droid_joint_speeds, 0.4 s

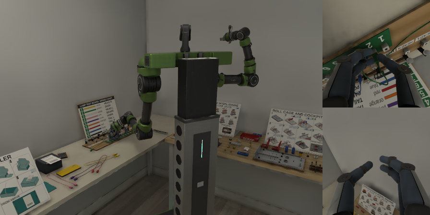R joints 92 78 124 105 -93 114, 299 -550 821, 86 -50 -13, -49 -87 8, 15, tips 0 -16 145, 12 16 147, -12 15 147. L joints -2 12 87 119 82 100, 613 341 44, 35 33 -88, -4 94 33, 6, tips 0 10 146, 12 -17 147, -12 -9 144. Torso joints 604. Base. Camera -1254 802 804, 86 -43 -26, -45 -89 -1

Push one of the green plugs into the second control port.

[0.00, 0.00, 0.00, 0.00, 0.00, 0.00, 0.88, 0.000, 0.000, 0.000, 0.000, 0.000, 0.000, 0.000, 0.000, 0.000, 0.00, 0.00, 0.00, 0.00, 0.00, 0.00, 0.89, 0.000, 0.028, 0.007, 0.000, -0.012, 0.000, 0.000, -0.037, 0.012, 0.000, 0.000, 0.000, 0.000]
